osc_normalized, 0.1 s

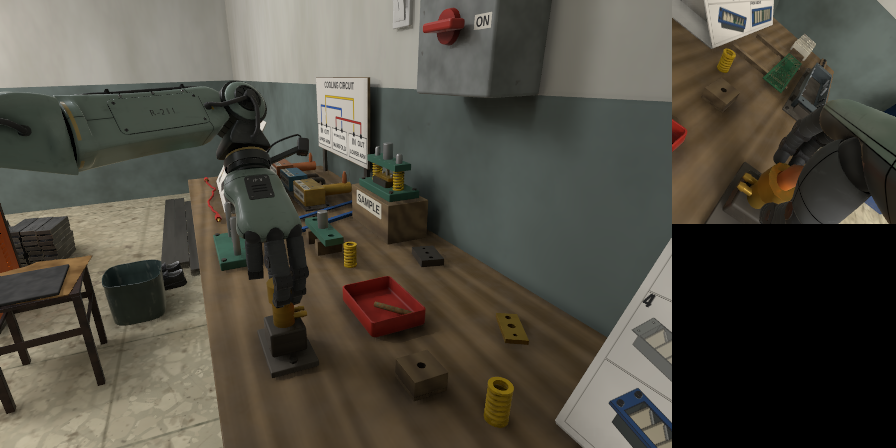R 500 263 115, -1 0 -100, 33 -94 -1, 46, tips 20 23 149, 31 88 150, 8 89 150, -14 51 73. Camera 562 -252 396, 4 93 -35, 100 -5 -3

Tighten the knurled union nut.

[0.003, 0.005, 0.002, 0.007, 0.002, 0.264, 0.22, 0.000, 0.000, 0.000, 0.000, 0.000, 0.000, 0.006, -0.004, 0.000, 0.000, 0.000, 0.000]
